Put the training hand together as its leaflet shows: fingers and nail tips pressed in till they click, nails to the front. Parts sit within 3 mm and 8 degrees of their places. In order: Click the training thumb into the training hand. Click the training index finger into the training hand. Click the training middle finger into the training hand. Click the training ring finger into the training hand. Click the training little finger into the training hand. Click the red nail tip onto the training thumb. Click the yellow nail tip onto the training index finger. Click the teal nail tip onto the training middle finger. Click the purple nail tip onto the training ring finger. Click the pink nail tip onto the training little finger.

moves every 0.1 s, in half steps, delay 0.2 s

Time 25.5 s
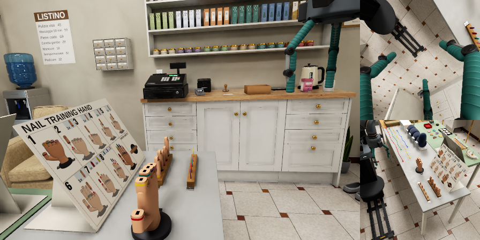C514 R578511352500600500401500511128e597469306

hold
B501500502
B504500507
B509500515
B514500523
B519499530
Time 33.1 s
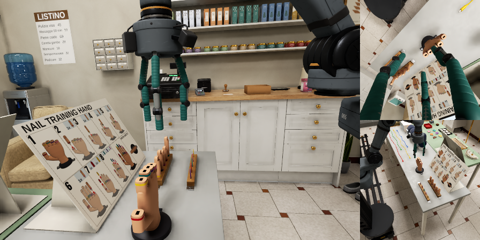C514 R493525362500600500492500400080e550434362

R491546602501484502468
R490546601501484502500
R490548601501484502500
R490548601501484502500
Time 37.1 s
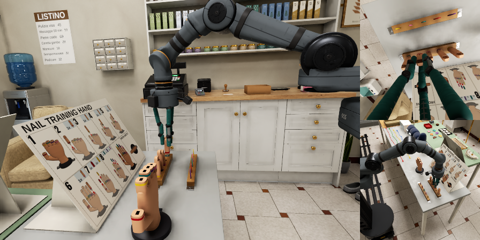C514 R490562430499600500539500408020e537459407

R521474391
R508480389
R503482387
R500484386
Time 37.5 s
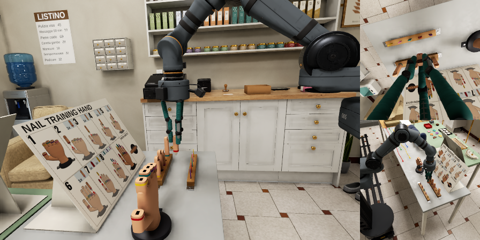C514 R498554411499600500539501408020e543445394

R498486387
R498486387
R498484387
R498484390
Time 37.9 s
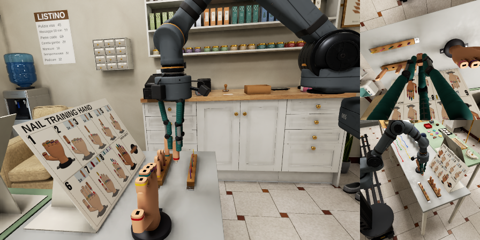C514 R499551387500600500539500408020e544439379

R495486389
R494486387
R488486389500500500500
R481484392
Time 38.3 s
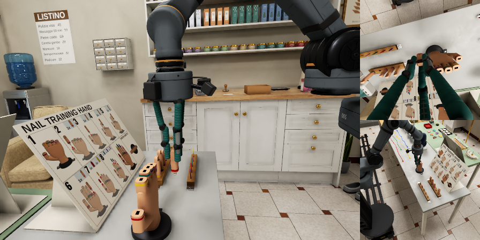C514 R498547362500600500539500408020e545437363

R466486403
R450490420
R441496445
R442500468
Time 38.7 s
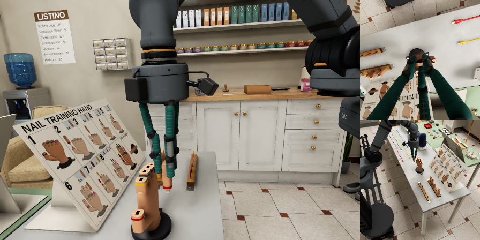C514 R494544339500600501539501408020e543439349

R456506490
R471510504
R486508508
hold
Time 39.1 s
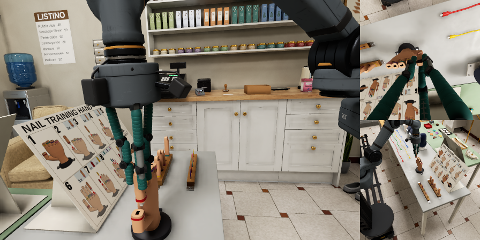C514 R483544331501600500539500408020e535448344

hold
hold
R500502500500498500500
R501506497500496500500
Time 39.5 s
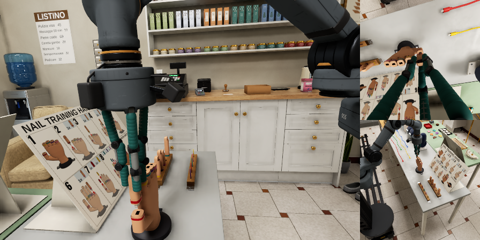C514 R481545332500600500539500408020e534449344

R501510497500496500500
R502510499
R500510500
R500510500
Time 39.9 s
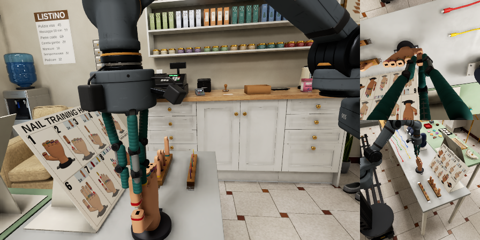C514 R481546331500600500541500409020e534449344

R500510500
R500510500
R500510500
R502510499
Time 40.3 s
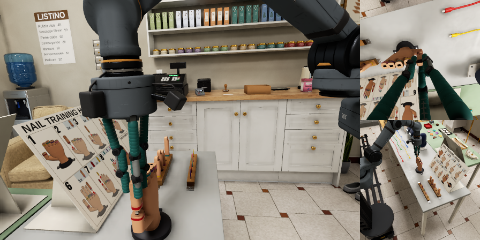C514 R481548331500600500541500409020e533450344

R502510499
R500510500
R500512500
R502510499
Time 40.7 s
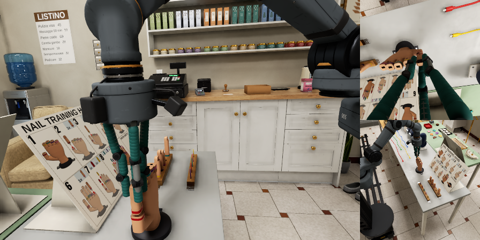C514 R481550331500600500541500409020e533451344

R502514499
R500518500
R500522500
R499500498
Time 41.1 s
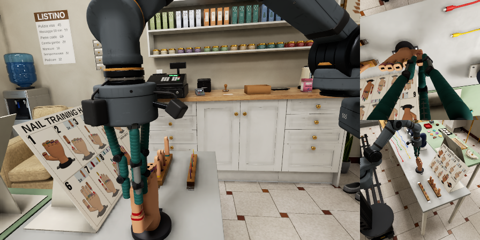C514 R481551331499600500541500409020e533451344

hold
hold
hold
hold
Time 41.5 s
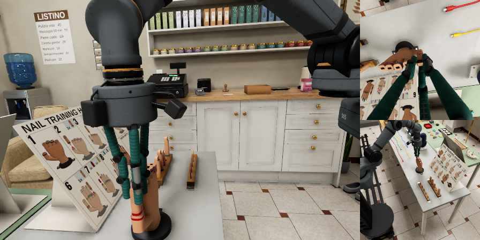C514 R481551331500600500541500409020e533451344

hold
R502498499
R502494499
hold
hold
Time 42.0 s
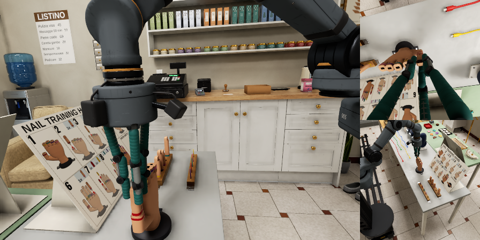C514 R481551331499600500541500409020e533451344

R501496497500500500510
R502500499500500500508
hold
R500502500
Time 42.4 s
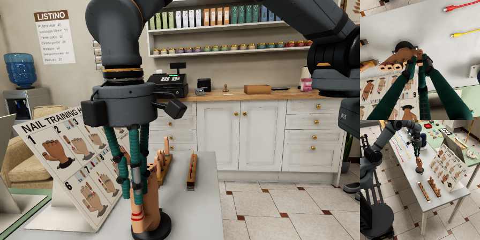C514 R481551331499600500541500409022e533451344

hold
hold
hold
hold
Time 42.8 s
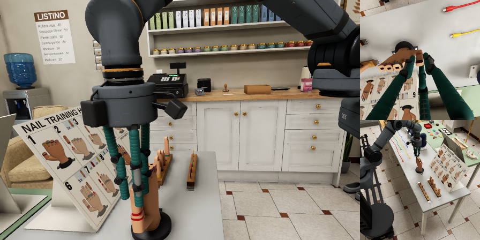C514 R481551331500600500541500409028e533451344

R500484500
R501466502
R503444505
R502432512
R501440527
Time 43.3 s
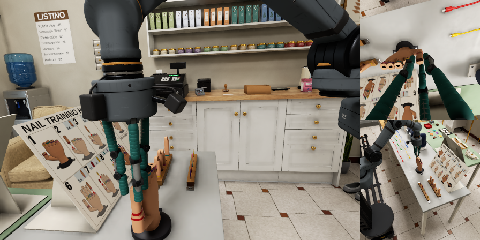C514 R481548331499600500541500409028e534449344

R502458542
R502482563
R501500579
R502514592
